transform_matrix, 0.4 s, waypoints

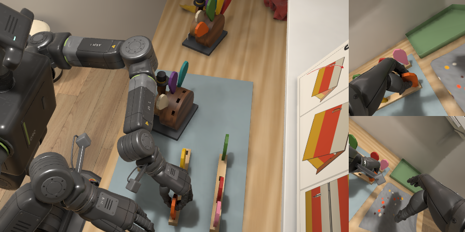R 464 -302 292, 0 0 -100, 100 0 0, 96, tips 15 -12 123, 21 106 124, 4 106 125, -13 107 122, -28 104 102. L 549 -154 114, 0 -16 -99, -100 -1 0, 6, tips 15 -36 125, 21 -57 126, 4 -57 125, -10 -40 66, -21 -39 60. Base. Camera 634 -600 1073, -12 61 -78, 98 19 0
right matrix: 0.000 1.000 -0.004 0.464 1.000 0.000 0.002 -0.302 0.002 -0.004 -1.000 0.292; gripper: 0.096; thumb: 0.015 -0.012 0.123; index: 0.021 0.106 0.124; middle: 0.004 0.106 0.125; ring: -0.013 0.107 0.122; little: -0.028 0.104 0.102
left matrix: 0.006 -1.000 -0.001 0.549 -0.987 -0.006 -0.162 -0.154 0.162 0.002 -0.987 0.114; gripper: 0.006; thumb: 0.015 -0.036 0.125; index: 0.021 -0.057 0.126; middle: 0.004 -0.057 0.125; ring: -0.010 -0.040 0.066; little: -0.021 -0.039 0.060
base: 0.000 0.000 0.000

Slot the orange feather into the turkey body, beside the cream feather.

right matrix: 0.000 1.000 -0.003 0.465 1.000 0.000 0.001 -0.302 0.001 -0.003 -1.000 0.292
left matrix: -0.021 -1.000 -0.001 0.538 -0.997 0.021 -0.072 -0.140 0.072 -0.001 -0.997 0.179; gripper: 0.000; thumb: 0.015 -0.043 0.123; index: 0.021 -0.053 0.125; middle: 0.004 -0.055 0.124; ring: -0.010 -0.040 0.067
